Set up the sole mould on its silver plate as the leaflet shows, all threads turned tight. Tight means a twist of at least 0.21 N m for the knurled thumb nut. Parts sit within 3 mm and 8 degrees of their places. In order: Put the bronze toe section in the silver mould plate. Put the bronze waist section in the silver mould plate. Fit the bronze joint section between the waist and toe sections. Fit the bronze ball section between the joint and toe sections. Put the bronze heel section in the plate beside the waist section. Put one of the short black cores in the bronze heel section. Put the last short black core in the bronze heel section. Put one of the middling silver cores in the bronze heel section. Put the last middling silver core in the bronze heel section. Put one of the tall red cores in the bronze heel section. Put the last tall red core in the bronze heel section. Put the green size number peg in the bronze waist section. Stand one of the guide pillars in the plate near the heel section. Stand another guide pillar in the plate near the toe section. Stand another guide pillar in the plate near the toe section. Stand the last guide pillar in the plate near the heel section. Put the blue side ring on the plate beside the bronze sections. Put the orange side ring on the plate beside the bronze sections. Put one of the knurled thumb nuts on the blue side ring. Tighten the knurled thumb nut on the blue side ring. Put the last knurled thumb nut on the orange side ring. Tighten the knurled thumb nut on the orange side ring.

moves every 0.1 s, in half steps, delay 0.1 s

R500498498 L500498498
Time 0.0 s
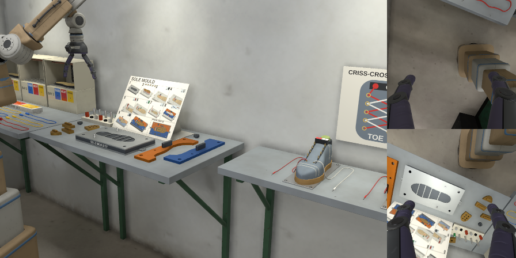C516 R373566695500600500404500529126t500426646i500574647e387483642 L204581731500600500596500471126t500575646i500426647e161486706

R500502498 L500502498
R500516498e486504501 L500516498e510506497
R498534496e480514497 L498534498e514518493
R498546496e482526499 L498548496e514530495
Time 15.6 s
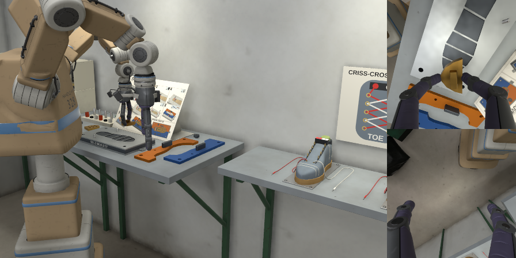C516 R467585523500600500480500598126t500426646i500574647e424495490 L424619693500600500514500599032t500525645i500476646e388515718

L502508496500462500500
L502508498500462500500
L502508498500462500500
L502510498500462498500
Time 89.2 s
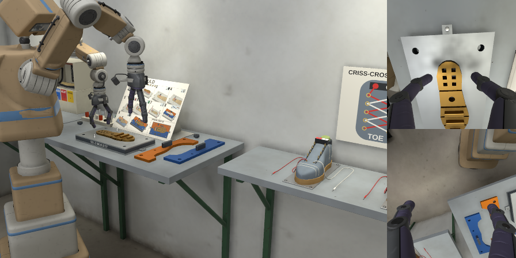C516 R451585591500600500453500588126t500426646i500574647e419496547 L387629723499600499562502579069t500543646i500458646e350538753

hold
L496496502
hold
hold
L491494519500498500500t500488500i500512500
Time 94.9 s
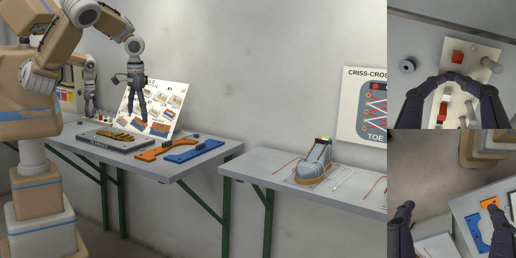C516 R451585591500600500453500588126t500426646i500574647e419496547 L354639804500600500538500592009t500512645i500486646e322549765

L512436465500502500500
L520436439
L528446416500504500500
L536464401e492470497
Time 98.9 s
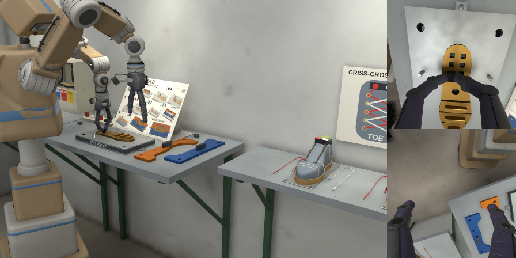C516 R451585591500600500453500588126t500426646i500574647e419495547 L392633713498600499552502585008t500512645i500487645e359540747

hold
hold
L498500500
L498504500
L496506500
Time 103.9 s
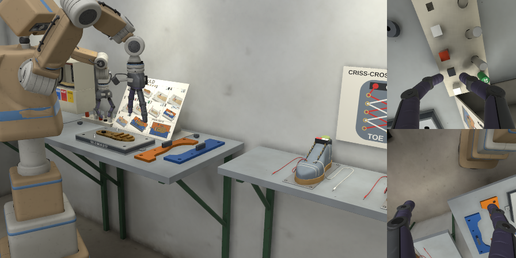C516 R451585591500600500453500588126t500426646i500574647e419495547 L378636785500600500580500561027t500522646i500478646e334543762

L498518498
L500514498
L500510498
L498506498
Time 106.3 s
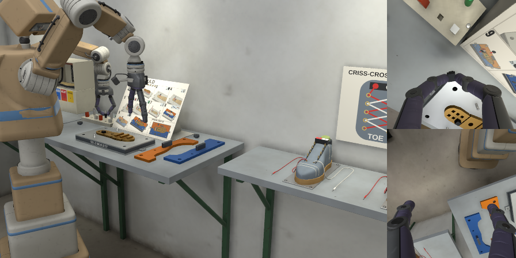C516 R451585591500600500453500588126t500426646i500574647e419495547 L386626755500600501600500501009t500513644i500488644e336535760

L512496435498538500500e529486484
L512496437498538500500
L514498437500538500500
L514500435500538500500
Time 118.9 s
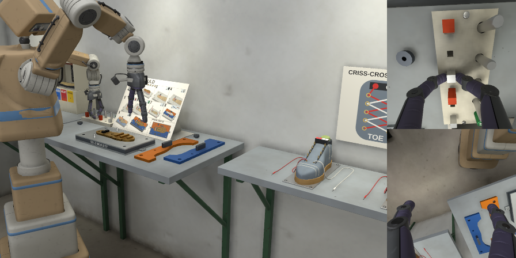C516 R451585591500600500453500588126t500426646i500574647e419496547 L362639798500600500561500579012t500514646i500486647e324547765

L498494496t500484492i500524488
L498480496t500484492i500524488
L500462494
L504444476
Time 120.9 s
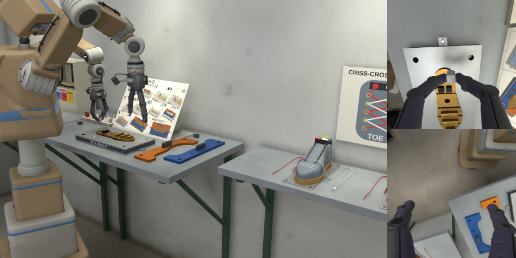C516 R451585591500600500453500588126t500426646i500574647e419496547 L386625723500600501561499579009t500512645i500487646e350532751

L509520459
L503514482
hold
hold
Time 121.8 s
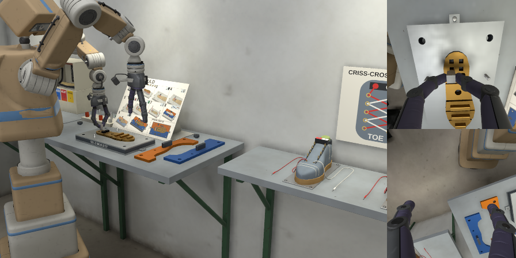C516 R451585591500600500453500588126t500426646i500574647e419496547 L388629715500600500561500579009t500512645i500487646e355534749

hold
hold
hold
L498502500498500502500
L500506500498500506500
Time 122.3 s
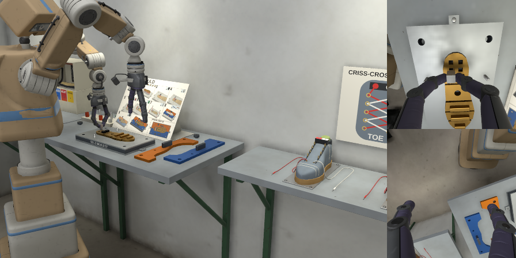C516 R451585591500600500453500588126t500426646i500574647e419496547 L388629716500600500561500579009t500512645i500487646e355534749

L500510500
L498512498
L498510498
L498506500
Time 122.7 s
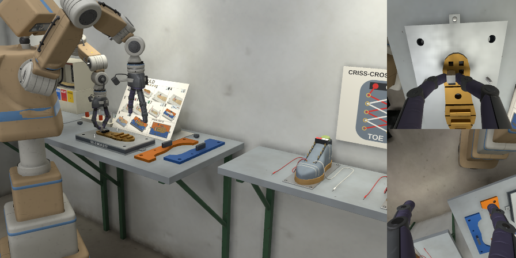C516 R451585591500600500453500588126t500426646i500574647e419496547 L388632716497600500561502579009t500512645i500487646e356536748

L498502500
hold
hold
hold
L496502500
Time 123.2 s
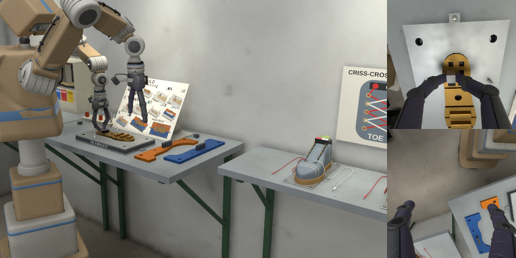C516 R451585591500600500453500588126t500426646i500574647e419496547 L388633716497600500561502579009t500512645i500487646e356537748

L496506500
L498508500
L498506500
hold
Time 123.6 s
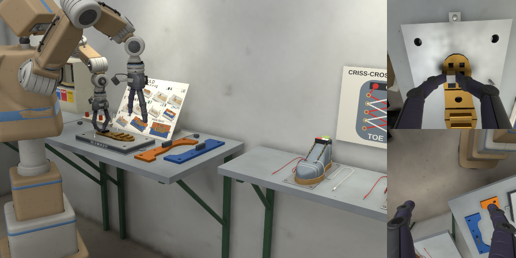C516 R451585591500600500453500588126t500426646i500574647e419496547 L388635716497600500561502579009t500512645i500487646e357538748

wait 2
Lt500492497i500513495
Lt500500499i500501500
Lt500502500i500498500
Lt500504500i500496500
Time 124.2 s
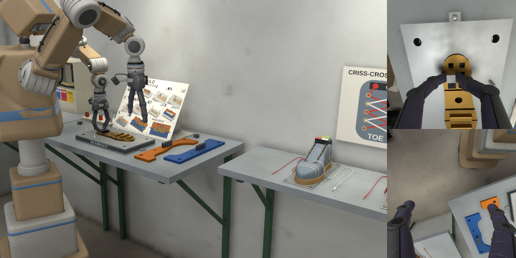C516 R451585591500600500453500588126t500426646i500574647e419496547 L388635716497600500561502579012t500514645i500485646e357538748

Lt500506500i500493500
Lt500507501i500493500
Li500495500
Li500498500
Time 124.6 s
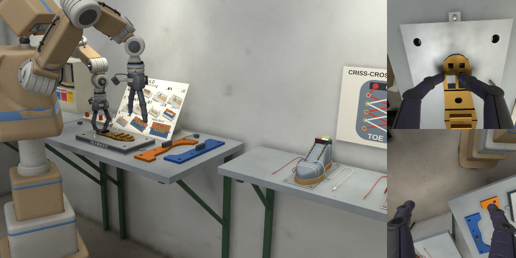C516 R451585591500600500453500588126t500426646i500574647e419496547 L388635716497600500561502579024t500520646i500479646e357538748

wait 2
L498488500
L498472502
L497458520
L495452548
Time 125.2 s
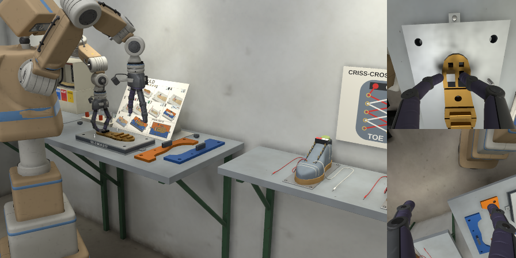C516 R451585591500600500453500588126t500426646i500574647e419496547 L388631717497600500561502579027t500522646i500478646e355535749

L495458576
L494468595500500498500
L495480603e450488527
L495490603
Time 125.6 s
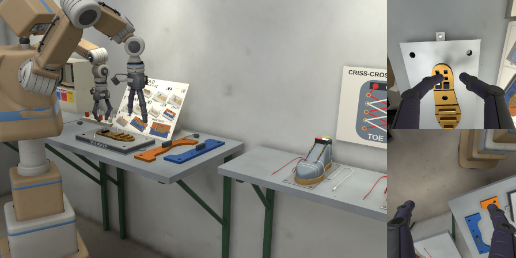C516 R451585591500600500453500588126t500426646i500574647e419496547 L388624730498600499561502579027t500522646i500478646e346532754

L495496607
L495502607502500498500
L495506603
L495510601
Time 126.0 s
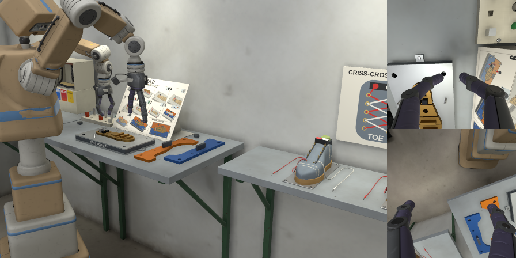C516 R451585591500600500453500588126t500426646i500574647e419496547 L387624755499600499562502579027t500522646i500478646e337533759

L497518600
L498526592504500498500
L497532570
L497534544e514538501
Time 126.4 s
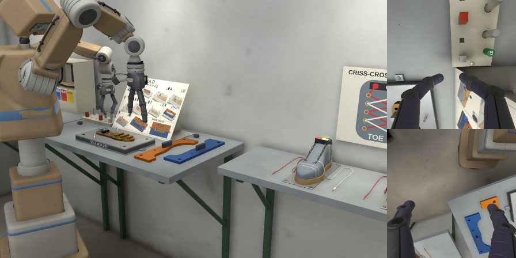C516 R451585591500600500453500588126t500426646i500574647e419496547 L386629775499600499561501579027t500522646i500478646e339538759

L497526518
L498514504
hold
hold
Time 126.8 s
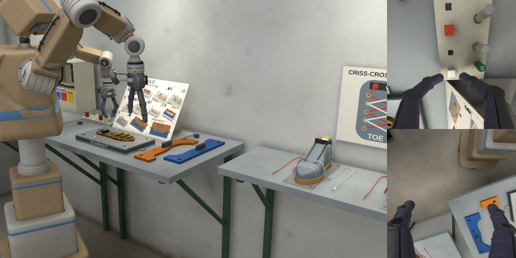C516 R451585591500600500453500588126t500426646i500574647e419495547 L386634780500600500561500579027t500522646i500478646e340542759

hold
L498496498
hold
L498496496
hold
L498496496
hold
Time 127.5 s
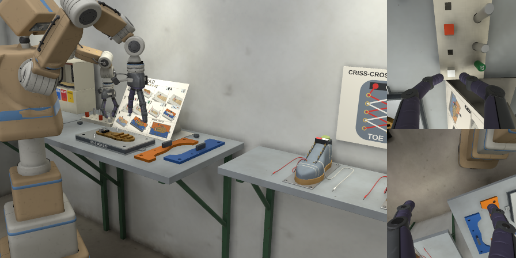C516 R451585591500600500453500588126t500426646i500574647e419495547 L386634779500600500561500579027t500522646i500478646e340541759

hold
L498506498
L498514498
L500518498
L500516498
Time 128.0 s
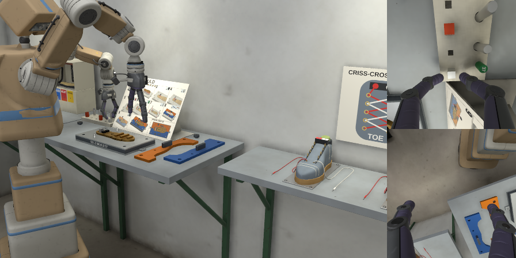C516 R451585591500600500453500588126t500426646i500574647e419495547 L386636779500600500561500579027t500522646i500478646e340543759

L498512498
L498506498
hold
hold
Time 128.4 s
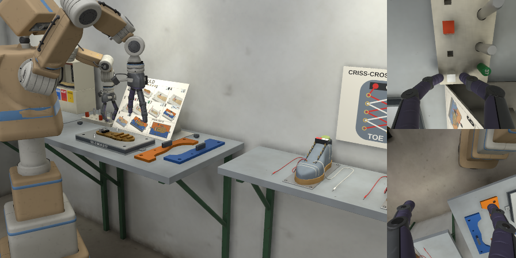C516 R451585591500600500453500588126t500426646i500574647e419495547 L386639779500600500561500579027t500522646i500478646e341544759

hold
Lt500495500i500504500
hold
Lt500495500i500504500
Lt500495500i500504500
Lt500495500i500504500
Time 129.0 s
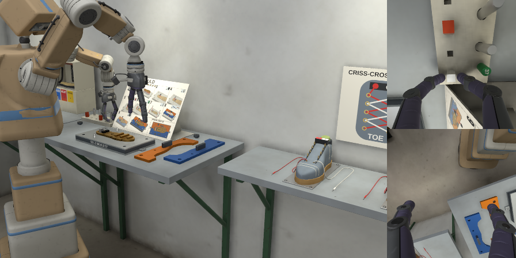C516 R451585591500600500453500588126t500426646i500574647e419495547 L386639779500600500561500579018t500517646i500482646e341544759

Lt500495500i500504500
Lt500495500i500505500
Lt500496498i500505498
Lt500490495i500515494
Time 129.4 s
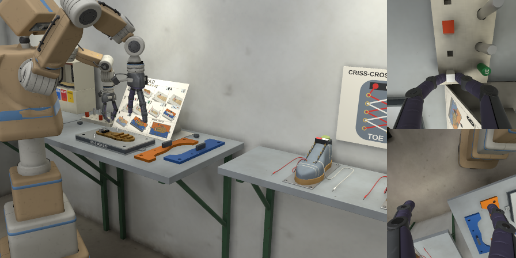C516 R451585591500600500453500588126t500426646i500574647e419495547 L386638779500600500561500579012t500513647i500484647e341544759

Lt500485492i500523488
L498488496t500484492i500525488
L498470494t500484492i500525488
L499460484500490500500
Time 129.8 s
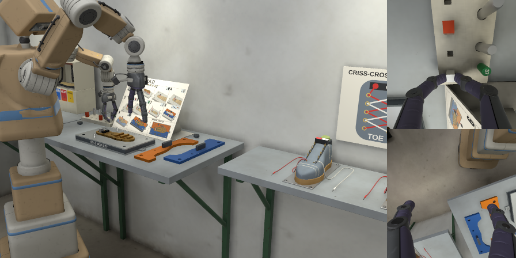C516 R451585591500600500453500588126t500426646i500574647e419495547 L386638779500600500561500579009t500512645i500486646e341544759

L500466464498474500500
L501474450498462500500
L502480444500460500500
L502484446500460500500
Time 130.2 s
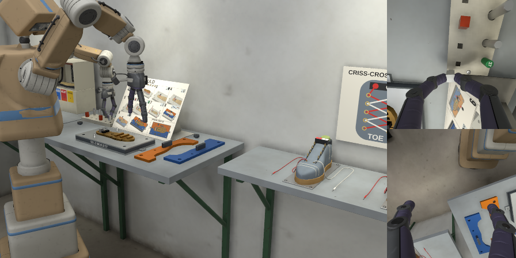C516 R451585591500600500453500588126t500426646i500574647e419495547 L386632773500600500548500588009t500511645i500486646e338541760

L502486446498460500500
L502488446498460500500e510486493
L502488444500458500500e510484493
L502488444500458500500e512490493
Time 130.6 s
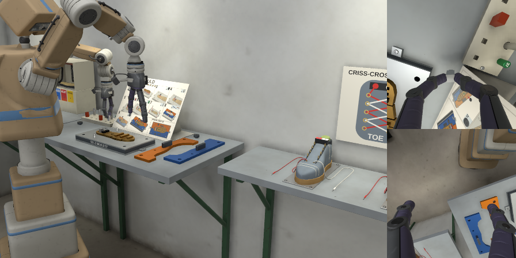C516 R451585591500600500453500588126t500426646i500574647e419495547 L388629762500600500521500598009t500511645i500486646e338540760

L502490444498458500500e515490491
L502490446498460500500e517484489
L500490446498460500500
L502492444498458500500
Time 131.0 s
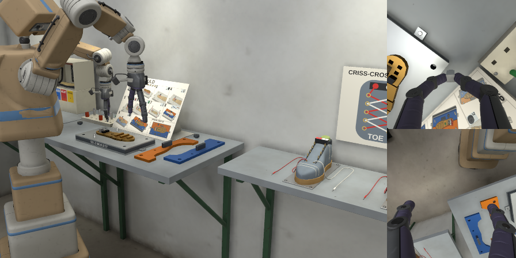C516 R451585591500600500453500588126t500426646i500574647e419496547 L389627750500600500488500599009t500511645i500486646e340536758

L502492444500458500500e521494489
L501494448500460500500e523486484
L503492448498460500500e523488484
L502494446498458500500
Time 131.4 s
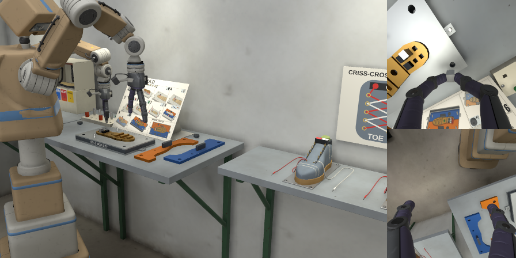C516 R451585591500600500453500588126t500426646i500574647e419496547 L390626740500600501463499593009t500511645i500486646e343535756

L502494446500460500500
L502498446500460498500e529494480
L502500446498458498500e529490478
L501504452498462500500e529496478
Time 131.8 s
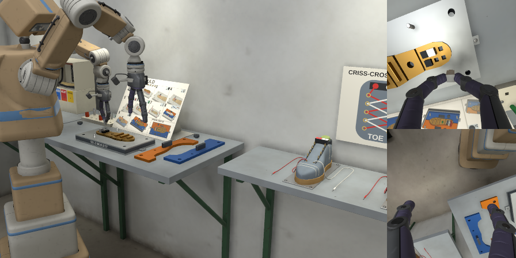C516 R451585591500600500453500588126t500426646i500574647e419495547 L391626729500600501438499578009t500511645i500486646e349534753

L499512460498470500500
L500512474500482500500
L499506490500492500500
hold
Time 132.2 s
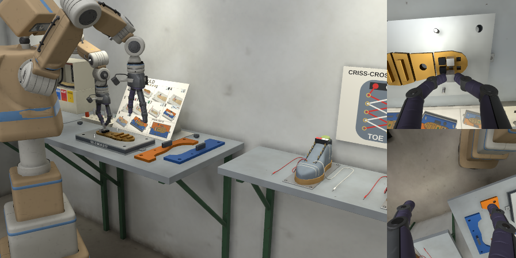C516 R451585591500600500453500588126t500426646i500574647e419496547 L392628720500600500422499562009t500511645i500486646e354534749

L496498500
hold
L496500500498500498500
L494504502496500496500
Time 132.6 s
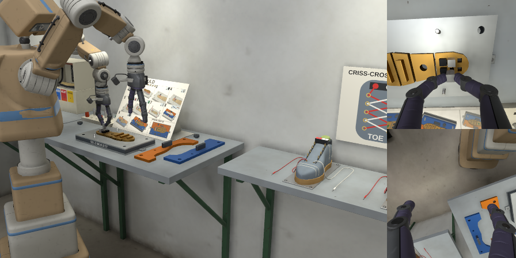C516 R451585591500600500453500588126t500426646i500574647e419496547 L391628720500600500421500562009t500511645i500486646e354535750

L494508502
L496510502
L498510500
L498508500
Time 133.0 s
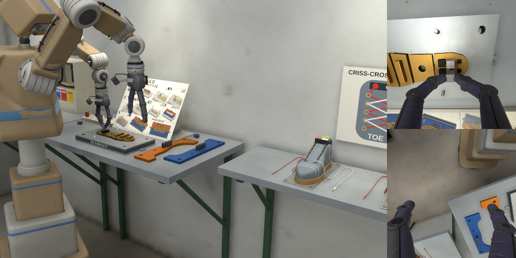C516 R451585591500600500453500588126t500426646i500574647e419496547 L391630720501600498421502562009t500511645i500486646e353536751

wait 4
L498498500
hold
hold
hold
